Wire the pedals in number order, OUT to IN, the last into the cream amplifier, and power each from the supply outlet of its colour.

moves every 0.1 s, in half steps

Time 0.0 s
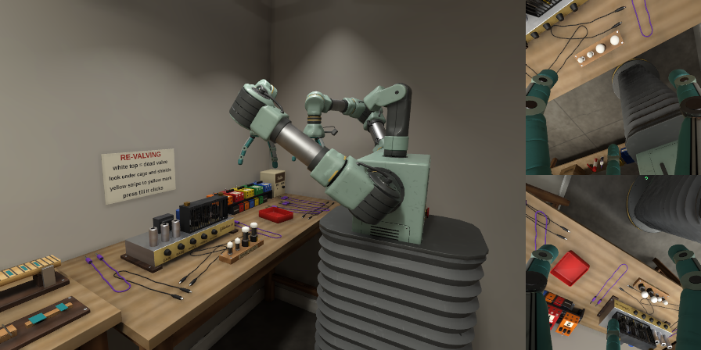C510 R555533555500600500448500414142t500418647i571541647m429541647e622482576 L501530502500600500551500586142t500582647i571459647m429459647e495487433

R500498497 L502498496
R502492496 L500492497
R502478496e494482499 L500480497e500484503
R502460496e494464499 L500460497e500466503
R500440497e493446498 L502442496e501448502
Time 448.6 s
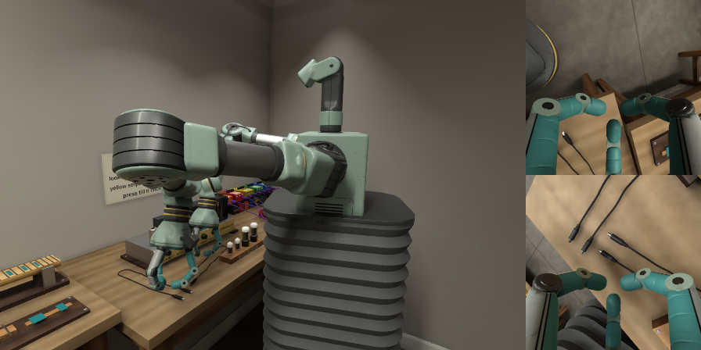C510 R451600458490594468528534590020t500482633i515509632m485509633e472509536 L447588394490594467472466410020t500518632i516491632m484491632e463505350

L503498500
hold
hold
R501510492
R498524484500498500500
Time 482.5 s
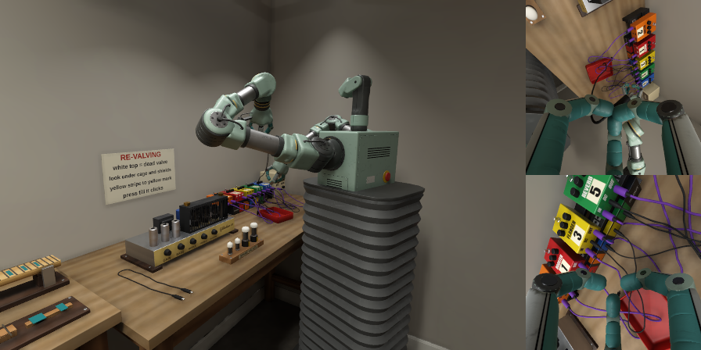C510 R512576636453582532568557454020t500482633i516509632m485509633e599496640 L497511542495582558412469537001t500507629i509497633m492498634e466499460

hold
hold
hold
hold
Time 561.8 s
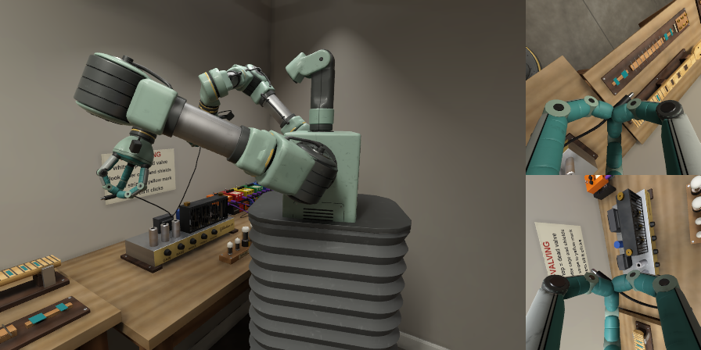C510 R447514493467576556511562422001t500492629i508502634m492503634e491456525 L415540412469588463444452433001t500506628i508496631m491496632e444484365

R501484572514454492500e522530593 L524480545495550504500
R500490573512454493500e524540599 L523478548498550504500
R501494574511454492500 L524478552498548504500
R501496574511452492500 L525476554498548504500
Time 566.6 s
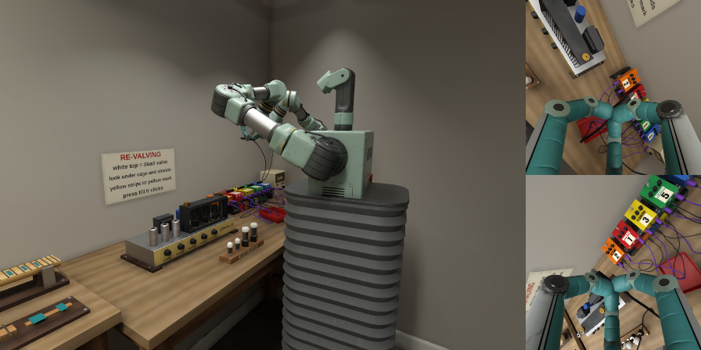C510 R501513615444578528569563465001t500492629i508502634m492502634e576505638 L485513562449582527428443539001t500506628i508496631m491496632e474478491

B490448472
B490453474
B492460477
B494466481
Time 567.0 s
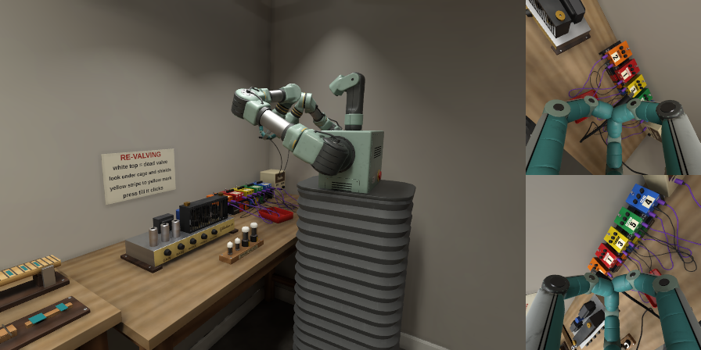C510 R524513637446578532566563459001t500492629i508502634m492503634e600504653 L504513585452582530431443545001t500506628i508496631m491496632e486478515

B495473486
B496481490
B498490494
hold
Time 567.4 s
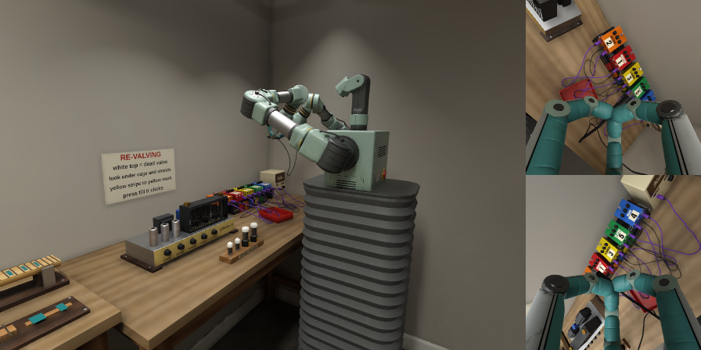C510 R534513645447578534565563457001t500492629i508502634m492503634e610504660 L512513595453582532433443547001t500506628i508496631m491496632e492478524

hold
hold
hold
hold
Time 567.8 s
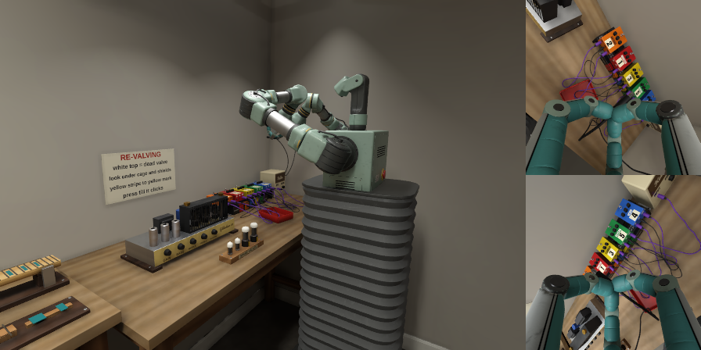C510 R533512644447578534565563458001t500492629i508502634m492502634e610505660 L511513593453582532432443547001t500506628i508496631m491496632e492478525

hold
hold
hold
hold
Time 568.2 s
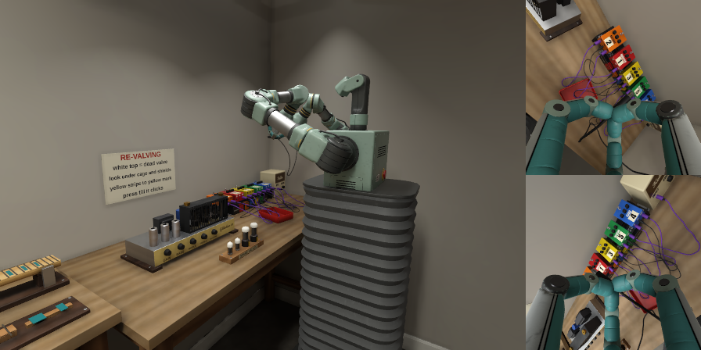C510 R534512645447578534565563457001t500492629i508502634m492502634e611505660 L512513594453582532433443547001t500506628i508496631m491496632e492478525

hold
hold
hold
hold
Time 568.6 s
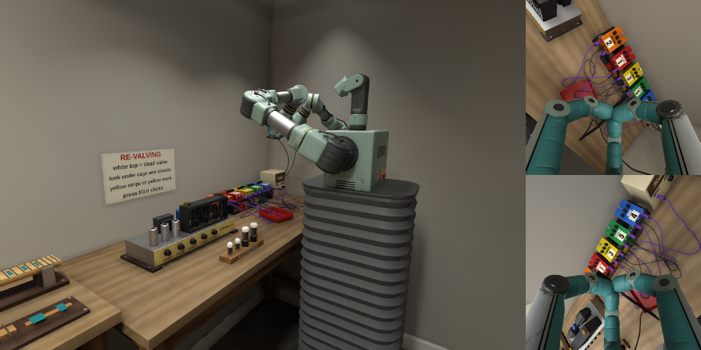C510 R533512645447578534565563457001t500492629i508502634m492502634e611505660 L511513594453582532433443547001t500506628i508496631m491496632e492478525

hold
hold
hold
hold
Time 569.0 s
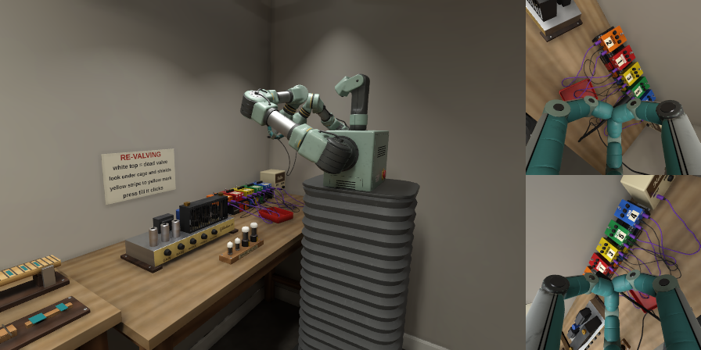C510 R534512645447578534565563457001t500492629i508502634m492503634e611505660 L512513594453582532433443547001t500506628i508496631m491496632e492478525

hold
hold
hold
R499508498 L497508500
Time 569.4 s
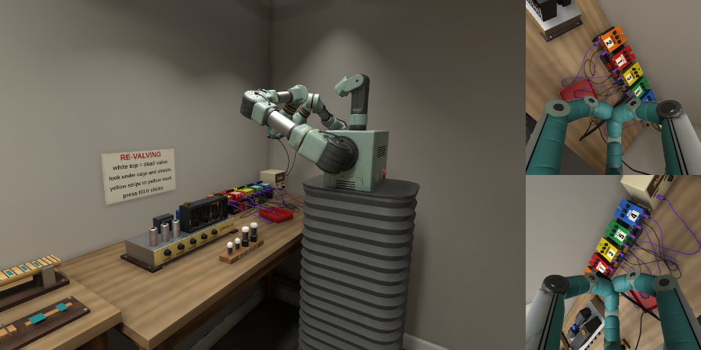C510 R534512645447578534565563457001t500492629i508502634m492503634e611505660 L512513594453582532433443547001t500506628i508496631m491496632e492478525

R497522502 L492524503
R492546509 L486550511
R488568514 L482572519
R483594520 L475596526e473600530
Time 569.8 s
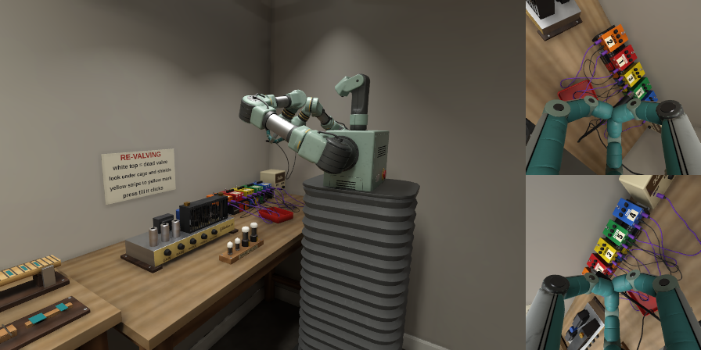C510 R532519646447578534565563457001t500492629i508502634m492502634e611510661 L510519596453582532433443547001t500506628i508496631m491496632e490484527

R481614524 L471614532e474620535
R479626528 L466626535e475636534
R479630528 L466630535e478648527
R479630528 L466630535
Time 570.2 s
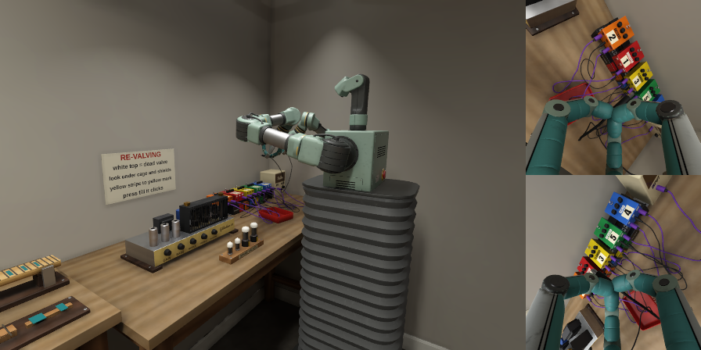C510 R529539651447578534565563457001t500492629i508502634m492502634e613526661 L504539602453582532433443547001t500506628i508496631m491496632e486503532

R479630528 L466632535
R479630528e517608482 L466632535
R479632528e512608476 L466632535
R479632528e512600473 L466632535
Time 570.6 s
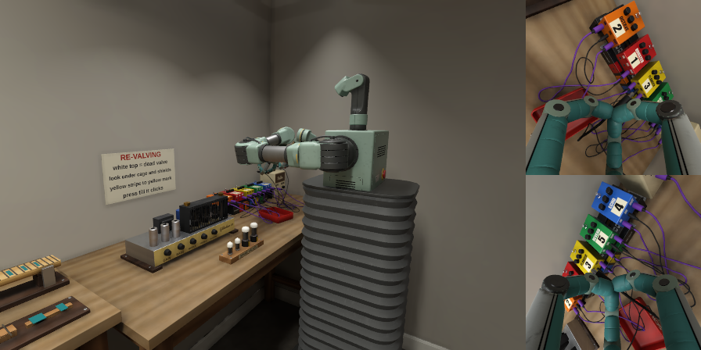C510 R525560657447578534565563457001t500492629i508502634m492502634e616543659 L498561609453582532432443547001t500506628i508496631m491496632e486527534

R479630528 L466630535
R480616527 L466630535501502502500
R484602522 L465626534
R488576517 L467622530t500494498i485508488m515507488
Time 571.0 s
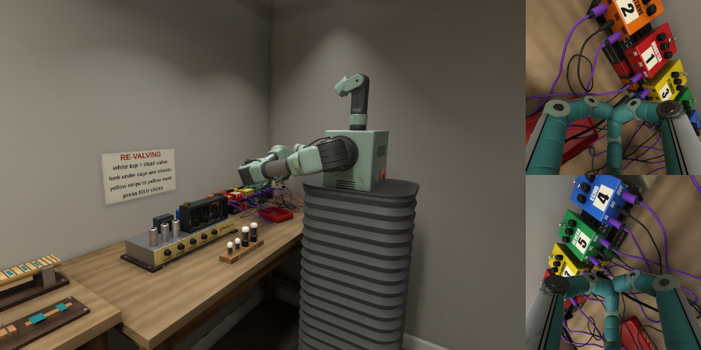C510 R521581662447578534565563457001t500492629i508502634m492502634e618556655 L493583615453582532433443547001t500506628i508496631m491496632e490548534

R492552509 L468614527
R495528504 L470606523
L470596520
L475584516t500493497m516508487
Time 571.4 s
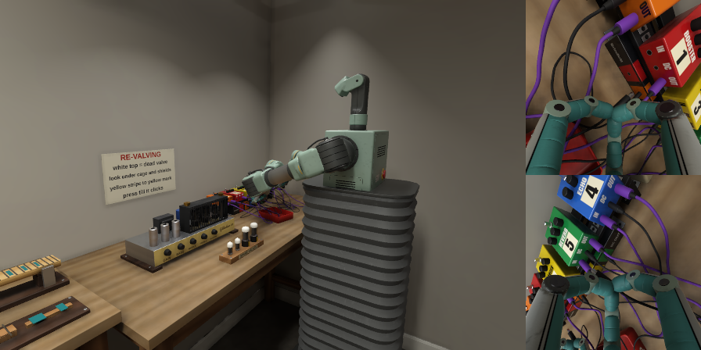C510 R520588663447578534565563457001t500492629i508502634m492502634e618560653 L487601619453582532433443547001t500506628i508496632m491496632e494558533

L478572514
L483554508
L488538504
L493522500502500499500t500492496i484508486m516508486
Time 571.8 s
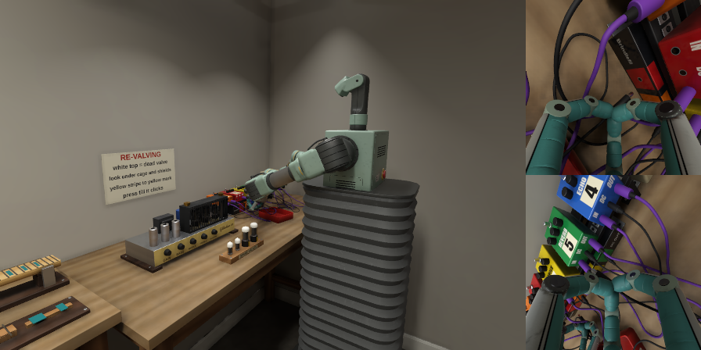C510 R520588663447578534565563457001t500492629i508502634m492502634e618560653 L484612622453582532433443547000t500506629i508496633m491496633e497561534

hold
hold
hold
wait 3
R499496498
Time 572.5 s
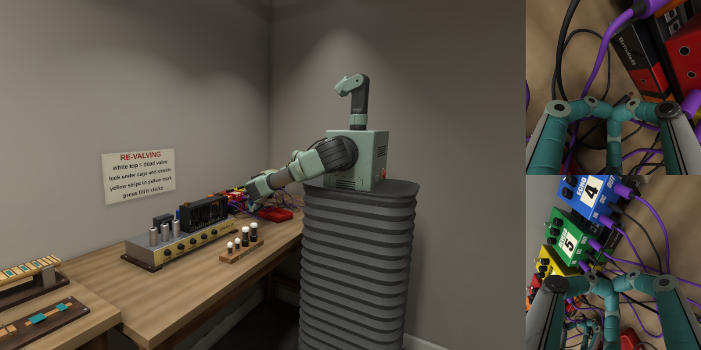C510 R520588663447578534565563457001t500492629i508502634m492502634e618560653 L483613622453582533433443547000t500506629i508496633m491496633e497562533

hold
hold
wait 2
L497496500
L492496503
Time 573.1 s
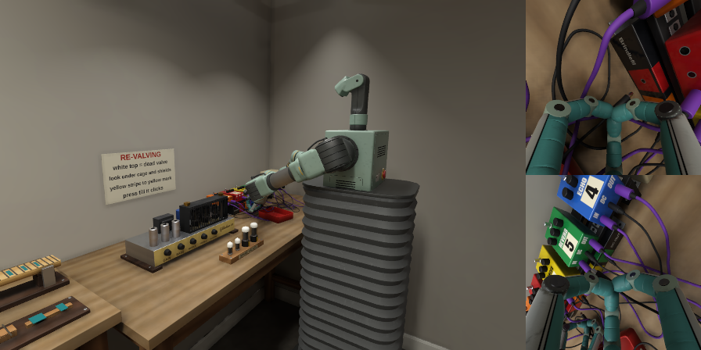C510 R520588664447578534565563457001t500492629i508502634m492502634e618560653 L483613622453582533433443547000t500506629i508496633m491496633e497562534

L488496507
L482494509
L482494509
L483494508503500500500
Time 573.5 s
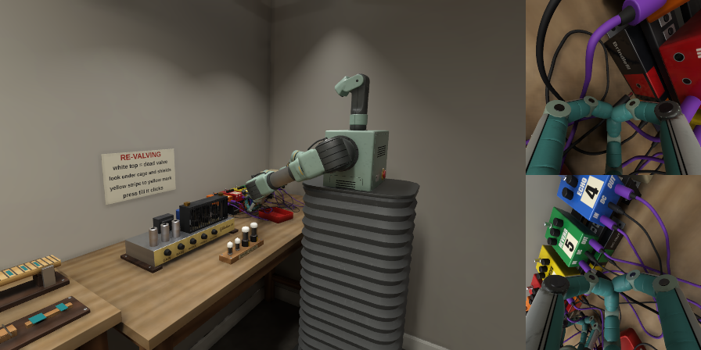C510 R520588664447578534565563457001t500492629i508502634m492502634e618560653 L481613624453582533433443547000t500505629i508495633m491496633e497561535

hold
hold
hold
hold
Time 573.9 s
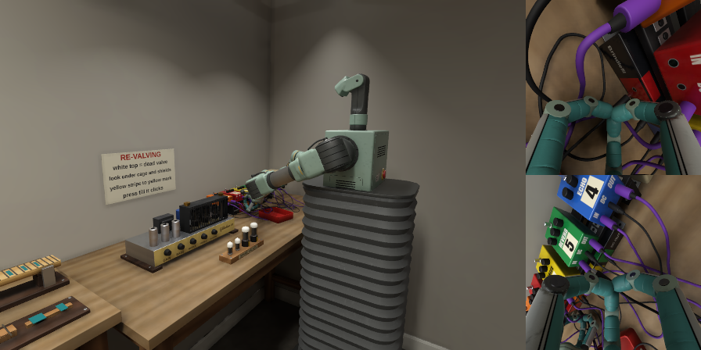C510 R520588664447578534565563457001t500492629i508502634m492502634e618560653 L479613625453582534433442547000t500505629i508495633m491496633e497560535

L500496497
hold
hold
L500494497
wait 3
L499496498500498500500
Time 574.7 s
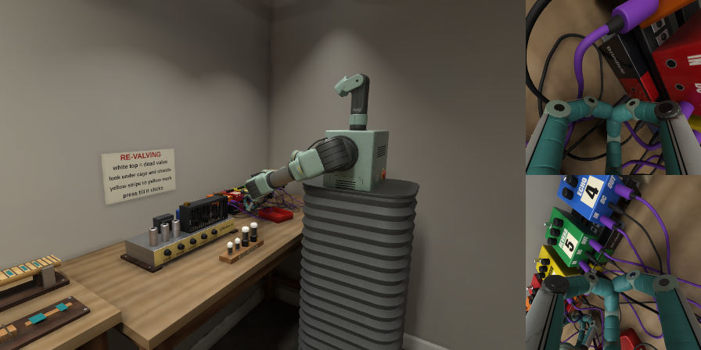C510 R520588664447578534565563457001t500492629i508502634m492502634e618560653 L479612625453582533433442547000t500505629i508495633m491496633e497560535

L499494498498498501500
L496494501
L494494502
L491496504
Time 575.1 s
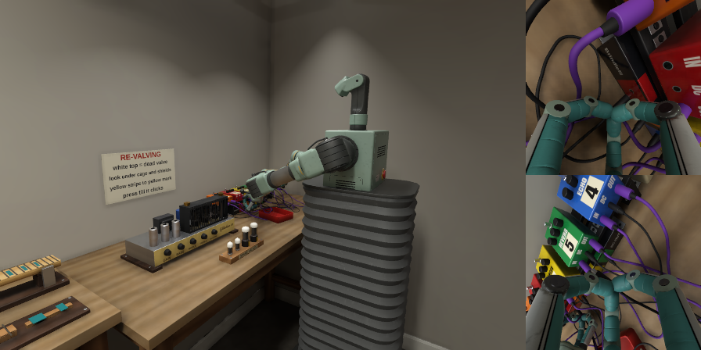C510 R520588664447578534565563457001t500492629i508502634m492502634e618560653 L478612625452582532433442547000t500505629i508495633m491496633e498560536

L488496504
hold
L493496500500498500500
hold
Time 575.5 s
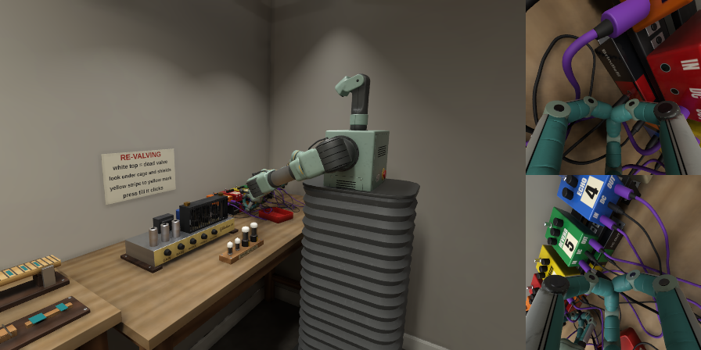C510 R520588663447578534565563457001t500492629i508502634m492502634e618560653 L478612626453582532432443546000t500505629i508495633m491495633e498559537

hold
L494496499
hold
L494494499t500490493i480512481m521512480
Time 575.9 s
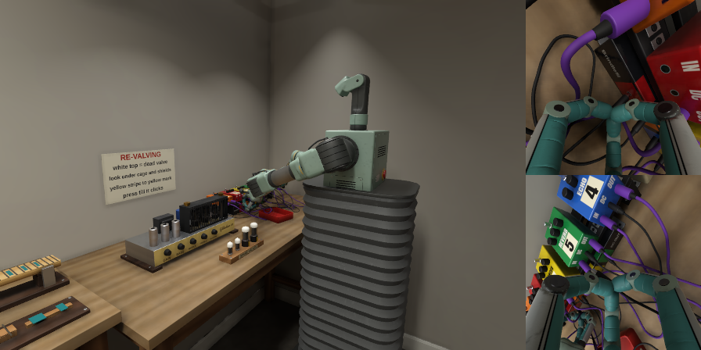C510 R520588664447578534565563457001t500492629i508502634m492502634e618560653 L477612626453582532432443546000t500505629i508495633m491495633e498559537

L494494499t500489492i479513480m522512479
L491494502i479513479
L486492505i478513479
L478490507
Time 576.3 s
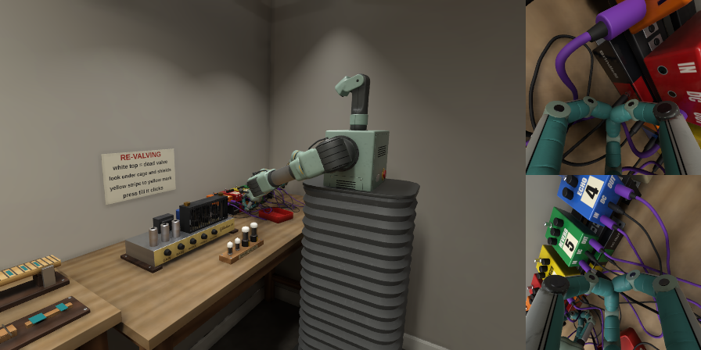C510 R520588663447578534565563457001t500492629i508502634m492502634e618560653 L477612627453582532432443546000t500504629i508494633m491495633e498558537

L467488510
L464488509m522513478
L470490507501500502500t500490492
Li478516478
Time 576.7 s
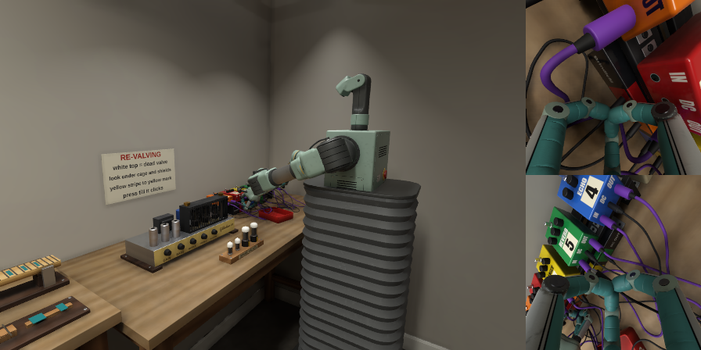C510 R520588663447578534565563457001t500492629i508502634m492502634e618560653 L475611627454583532432444547001t500502628i508492633m491492634e499557539

hold
Lt500491493m523516478
hold
hold
L484494502
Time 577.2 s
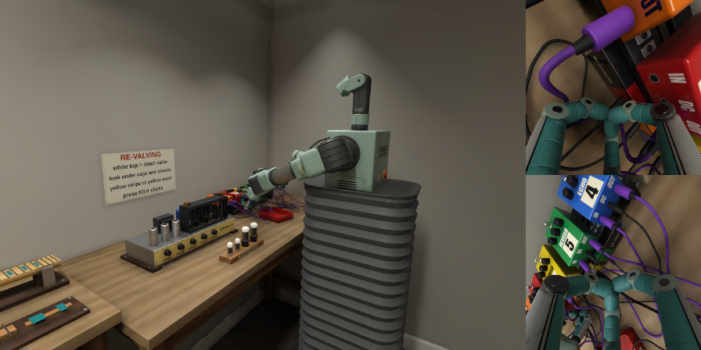C510 R520588663447578534565563457001t500492629i508502634m492502634e618560653 L475611627454583532432444547001t500501629i508491633m491492634e499557539

L490494500t500491492i477518478
L496496498
L502498496
L505500494m523516477
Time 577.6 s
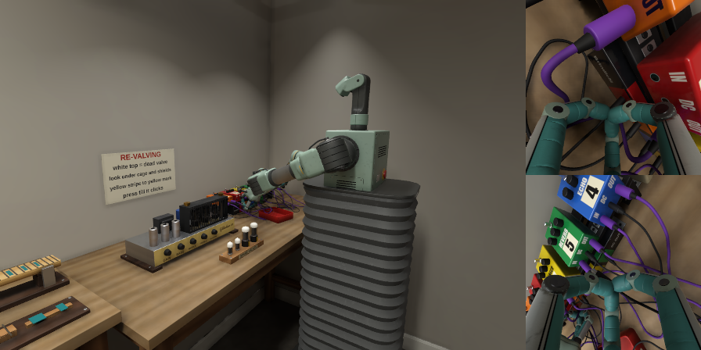C510 R520588664447578534565563457001t500492629i508502634m492502634e618560653 L475611627453582532432443547000t500502629i508492634m491493634e499557538

L506500495
hold
L505498496i477516477
hold
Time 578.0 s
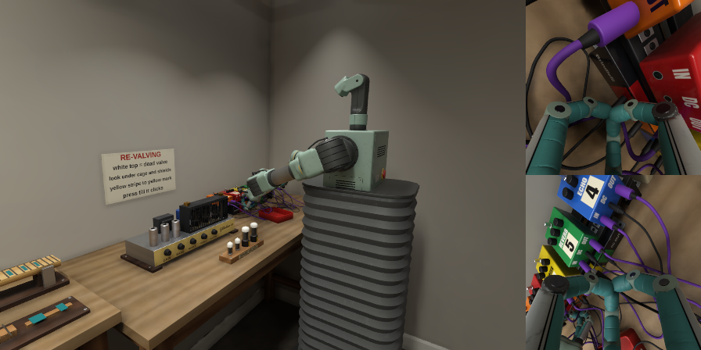C510 R520588664447578534565563457001t500492629i508502634m492502634e618560653 L476612627452582532432443546000t500503630i508494634m491495634e498558538

hold
hold
hold
L503496498t500493494i483511483m518510483
Lt500504500i496504493m506503493
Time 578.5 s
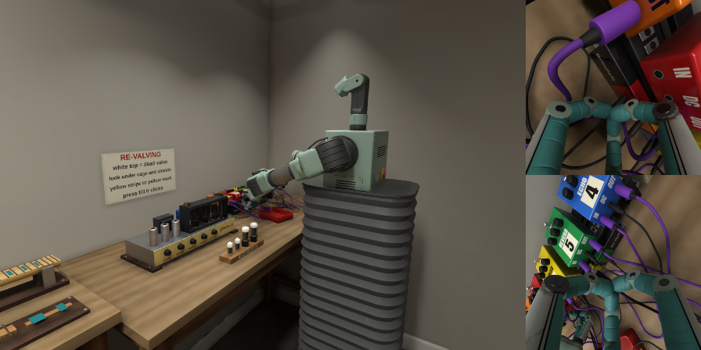C510 R520588664447578534565563457001t500492629i508502634m492502634e618560653 L476612627453582532432443546000t500504630i508494634m491496634e499558538

L504496495t500511503i505498498m496497498
L507496492t500511503i506497499m495495499
L510494490t500505503i504497500m497496500
L512494489t500505501i505497500m493496500
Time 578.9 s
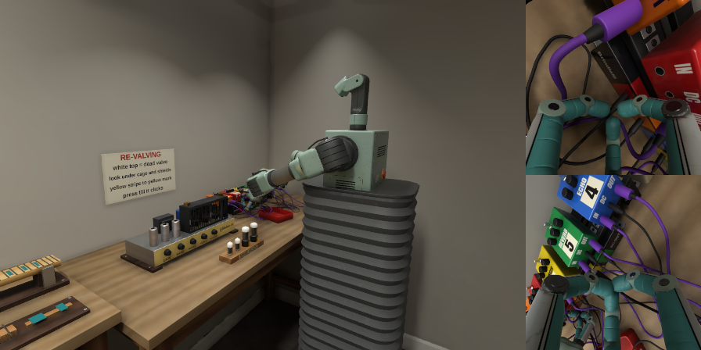C510 R520588664447578534565563457001t500492629i508502634m492502634e618560653 L477612627452582532432443546013t500514633i512493633m488492633e498559537

L512490489m494497499
L513484488
L518476484m497499500
L526464481
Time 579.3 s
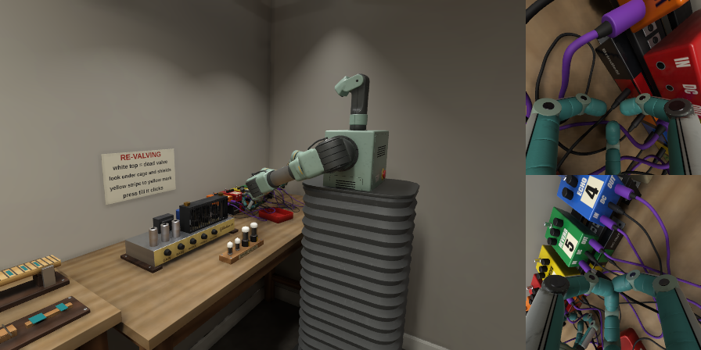C510 R520588664447578534565563457001t500492629i508502634m492502634e618560653 L479610625452582532432443546021t500517633i515491632m482489632e497559536

L530452477m501501501
L531436474m502502501
L527422470
L514410462m502501500
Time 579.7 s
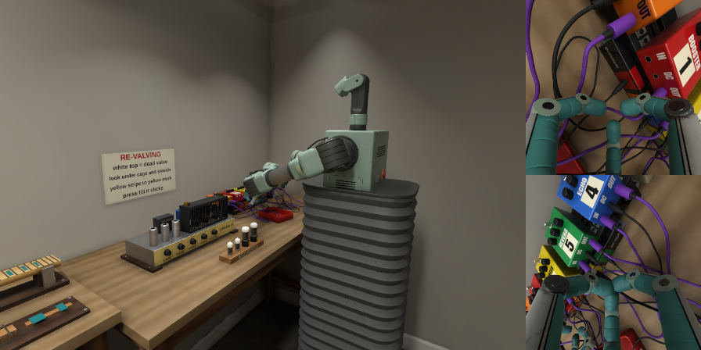C510 R520588664447578534565563457001t500492629i508502634m492502634e618560653 L484601622453582532432443546021t500518633i516491632m483491633e495557534

L500402453
R494490489502500499500 L480396440
R486482478 L465394426
R470466457505500496500 L454394415
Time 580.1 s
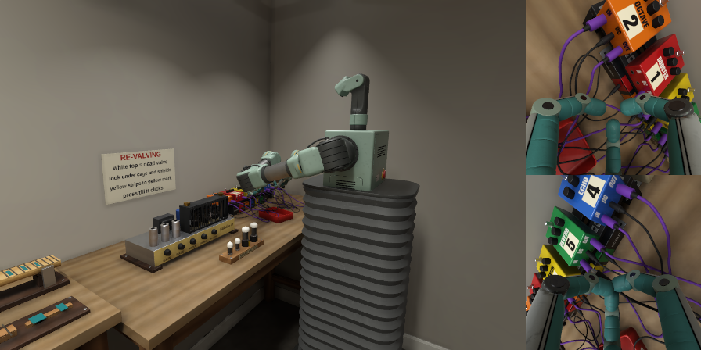C510 R519587663447578535565563458001t500492629i508502634m492502634e617560653 L482585613452582532432443546020t500518633i516491632m484491633e487550529

R457454440506500495500 L448398407
R442444419511500492500 L444402402
R432442406514500489500 L442404399
R426454398521500484500e346484471 L440410397e450446410
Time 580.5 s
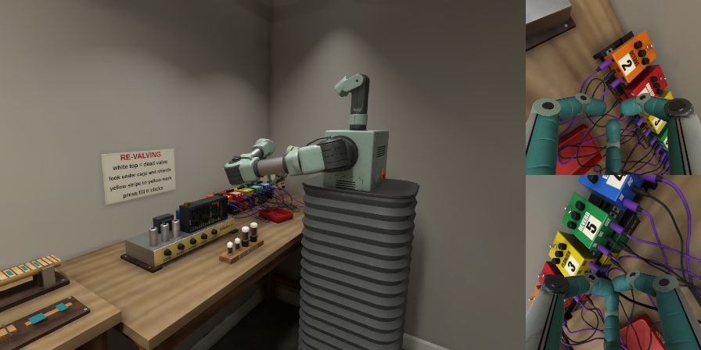C510 R511580652451578538568562461001t500492629i508502634m492502634e602558652 L473569598452582532432442546020t500518633i516491632m484491633e477540516

R425474396526500481500e342486456 L438416394e456452405
R427502400530500477500 L437428390e463462400
R432524409535500474500 L434440385e468474391
R442540419540500473500e374496429 L431456382e475490384
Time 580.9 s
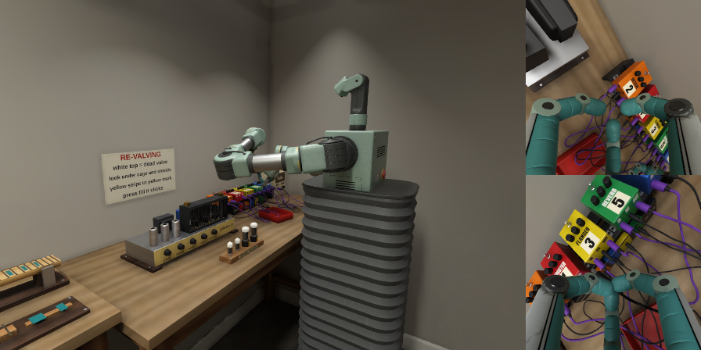C510 R499579636460577550575559470001t500492629i508502634m492503634e577556645 L462557581453582532432443546020t500518633i516491632m484491633e470533499

R450546430542500473500e388480434 L430468380e483502380
R459544438544500475500e397462440 L435480386e492510389
R466540448544500475500e403450440 L444486399e497514402
R470538460540500477500e413456438 L457490422
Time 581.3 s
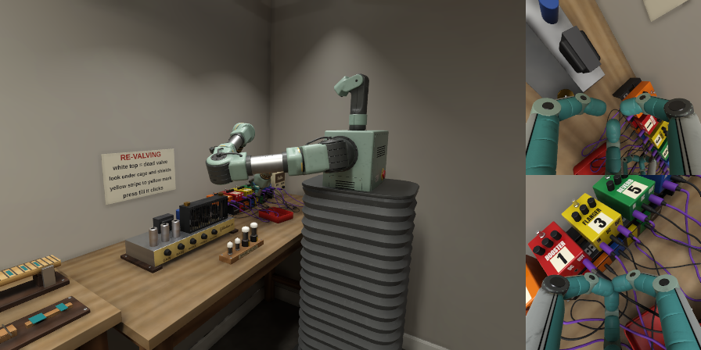C510 R491587626471568568583553483001t500492629i508502634m492503634e559551634 L451554562453582532432443546020t500518633i516491632m484491633e468533480

R474538472537500480500e426468438 L470492447
R474540485529500486500e444488442 L484494469
R472542496522500489500e463510450
R472542506e478524461
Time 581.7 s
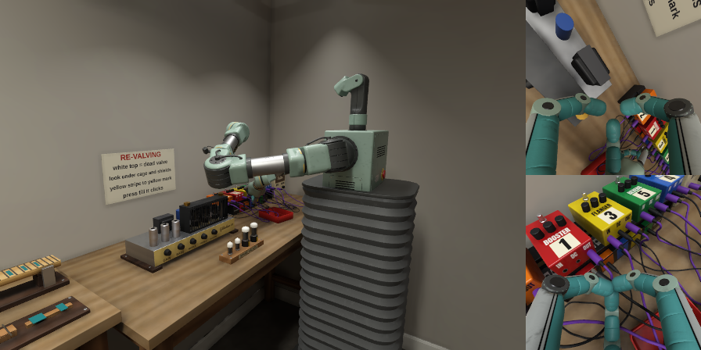C510 R486593623477556580588546492001t500492629i508502634m492502634e549547625 L447553555453582532432443546020t500518633i516491632m484491633e468534473

R474540512
R481532512503498500500
R487520510
R495510506
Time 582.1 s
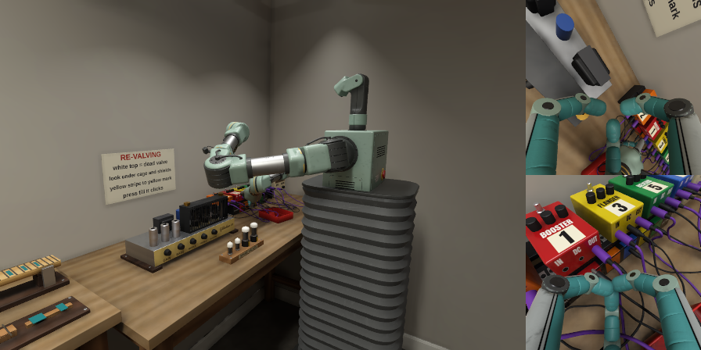C510 R482599625478554581589545494001t500492629i508502634m492502634e548551621 L447553555453582532432443546020t500518633i516491632m484491633e468534473

R500502503500500500500
hold
hold
hold
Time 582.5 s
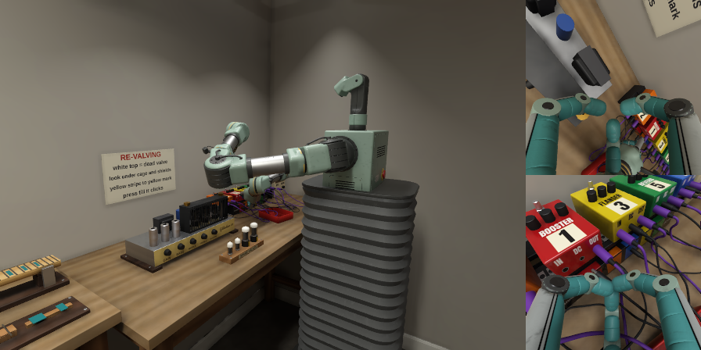C510 R481600625478554581589545494001t500492629i508502634m492502634e547551621 L447553555453582532432443546020t500518633i516491632m484491633e468534473

hold
hold
R506498501 L505496504
R508498501 L506496505
hold
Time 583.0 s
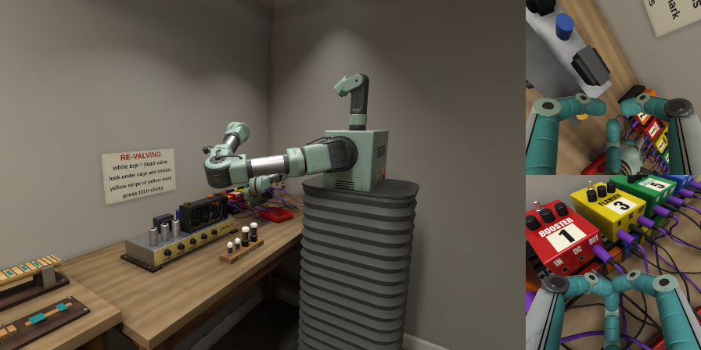C510 R481600625478554581589545494001t500492629i508502634m492502634e548551621 L447553555453582532432443546020t500518633i516491632m484491633e468534473

hold
hold
hold
R500496503
R494496505
